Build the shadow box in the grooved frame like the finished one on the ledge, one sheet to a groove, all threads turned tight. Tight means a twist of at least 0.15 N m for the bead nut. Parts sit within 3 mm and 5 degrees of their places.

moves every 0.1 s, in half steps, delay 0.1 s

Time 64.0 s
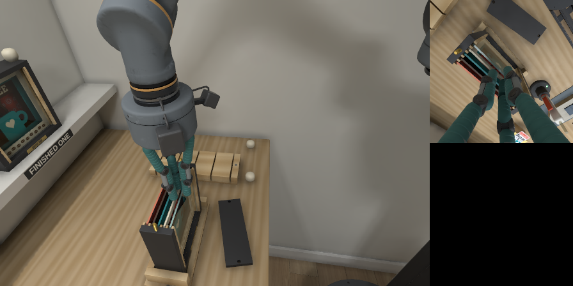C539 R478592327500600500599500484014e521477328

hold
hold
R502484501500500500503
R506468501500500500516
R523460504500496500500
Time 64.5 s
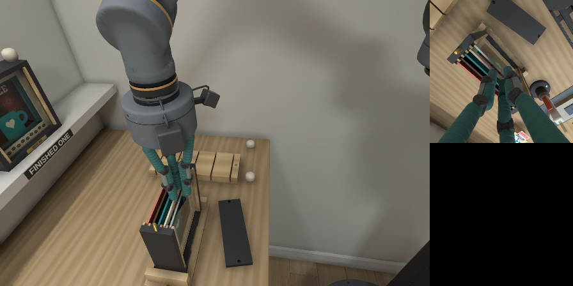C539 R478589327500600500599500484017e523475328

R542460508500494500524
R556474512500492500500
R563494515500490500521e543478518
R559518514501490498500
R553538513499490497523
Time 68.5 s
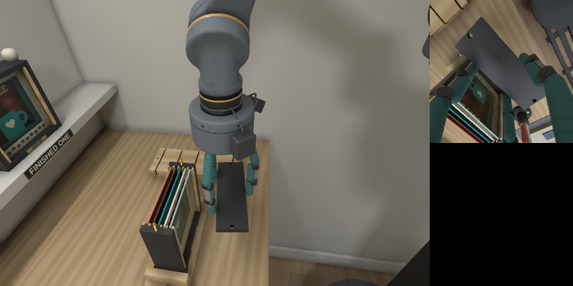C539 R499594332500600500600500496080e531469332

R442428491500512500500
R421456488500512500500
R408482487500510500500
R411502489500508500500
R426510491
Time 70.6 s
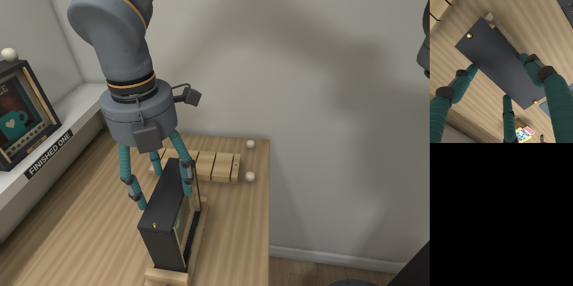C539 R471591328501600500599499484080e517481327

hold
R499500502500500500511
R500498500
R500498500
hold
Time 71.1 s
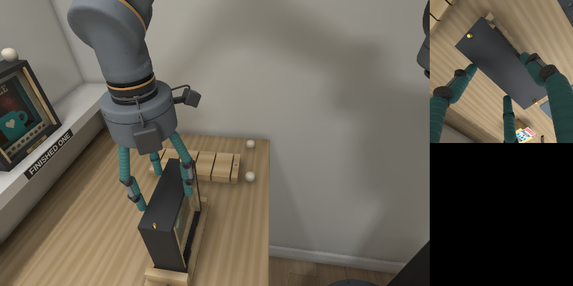C539 R471591328500600500599500484091e517481327

hold
hold
hold
R500486500
R503470502500500500495
R517452515e533472515
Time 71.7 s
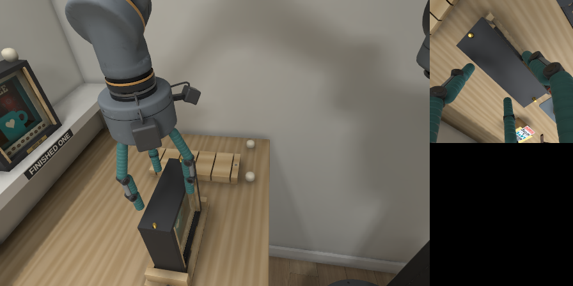C539 R471588328500600500599500484091e518479327

R534442532500498500490e547460526
R554456553
R566480565498498499494
R571496568
R575500570501498498491
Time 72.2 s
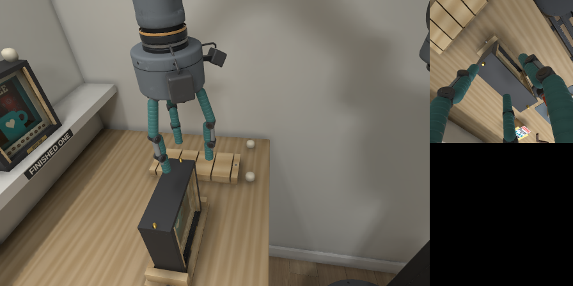C539 R485579342500600500599500486075e532469338

R575500570
R573502569500498500492
R573512569
R569524567499498497492
R564540564499498497500
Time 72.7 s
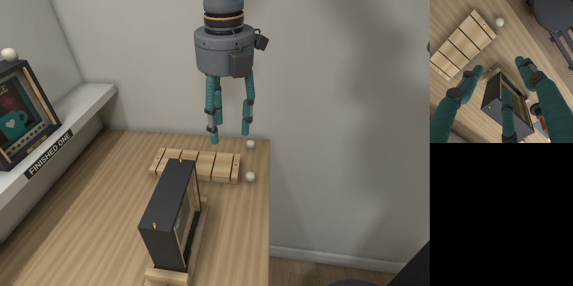C539 R505581362500600500599500488060e545464351

R557556557501498498492
R548574545
R534584532500498500492
R522592522
R512596514502498501496
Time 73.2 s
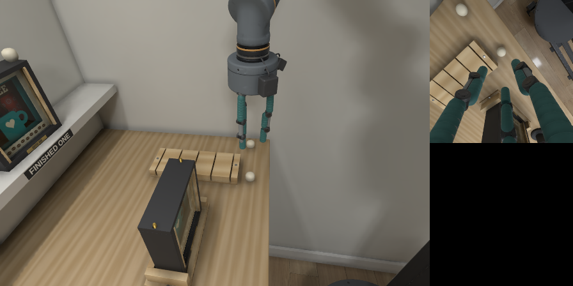C539 R517602373500600499599499489046e541476363

R506594506
R502586501
R498564499
R498538499
R500516500
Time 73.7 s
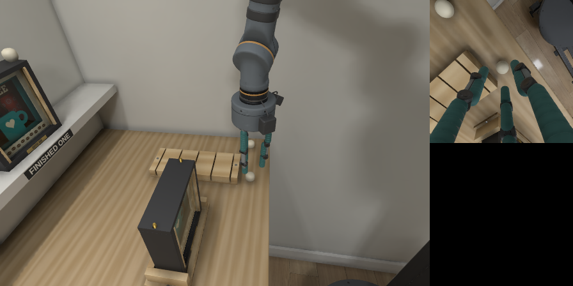C539 R518623374500600500600500490045e532492368

R500504500
hold
hold
R501512498500498500497
R500526496500498500492
R499532495
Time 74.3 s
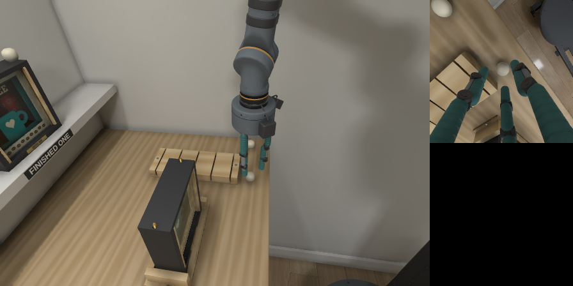C539 R518625374500600500600500491041e531495368

R499534497500500500495
R500530500
R500524500500500500482
R500514500
R500506500
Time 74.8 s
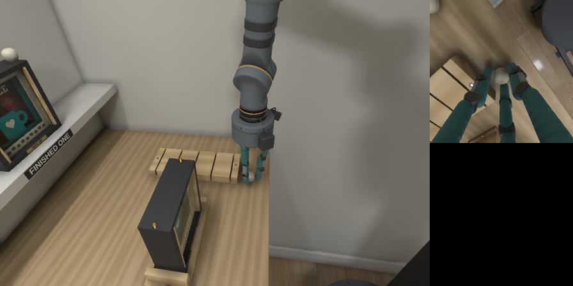C539 R518633373500600500600500491026e529501368

hold
hold
R500488500
R500470500
R500440500500494500500
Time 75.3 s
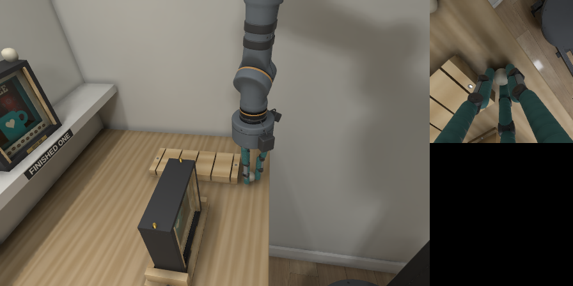C539 R518631373500600500600500491024e530498368

R500416500500486500500
R501402498499478497500
R501398498499474497500
R498396496498468499500
R496396491498464499500
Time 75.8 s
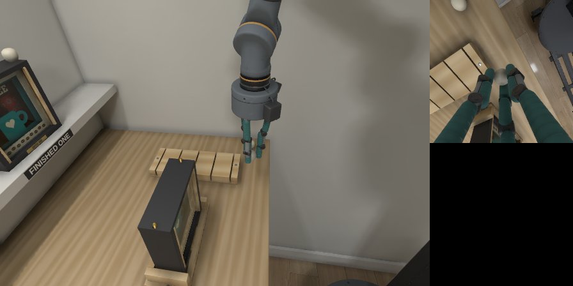C539 R517607373500600500600500509024e540476363

R488400481501462498500
R479406469501462498500
R468416453499462497500
R457430439498460499500
R447448429498460499500
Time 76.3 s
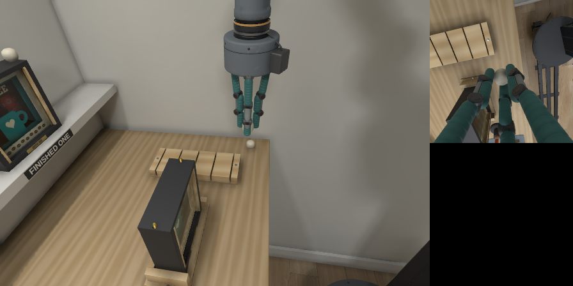C539 R512581365500600500590500543024e549462351

R442466421498462499500
R438482416500462500500
R437492414500460500500
R439498415500462500500
R439500415499462502500
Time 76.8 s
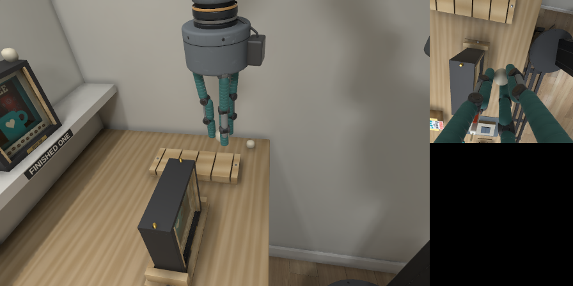C539 R496574342501600500568499573024e540463337

R438500416499464502500
R438500416499468502500
R440502417499474502500
R443504420499478502500
R451506434500486500500
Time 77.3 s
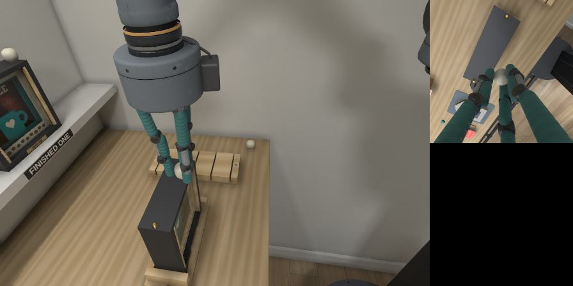C539 R479574319501600500543500590024e527470322

R461508449500492500500
R471510462499496502500
R481512477
R491508488
R498502496
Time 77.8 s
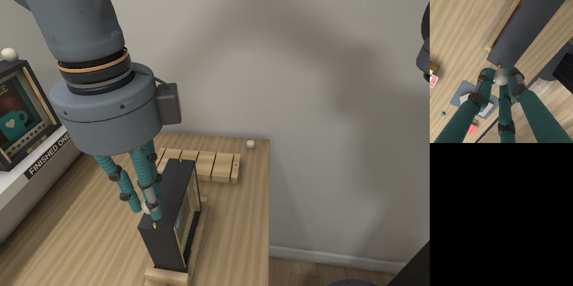C539 R471577307501600500538499593024e521474316

hold
hold
R499510502e500508504
R499522502e495514504
R499530502e492516502
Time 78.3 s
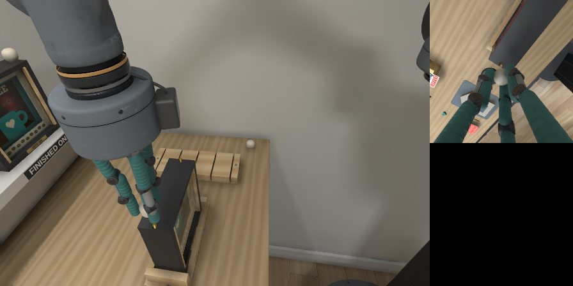C539 R471579307500600500538500593024e521476316

R499532502
R499526502
R500518500
R500512500
R500510500
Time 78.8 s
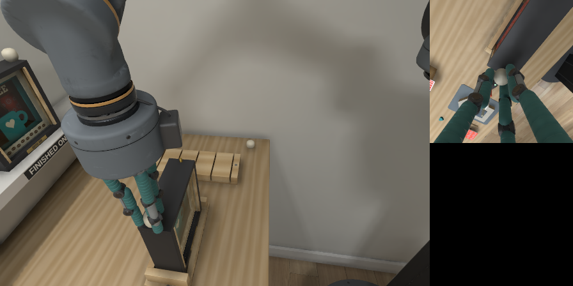C539 R471586307500600500538500593024e519479316

R500510500
R500508500
hold
R500506500
hold
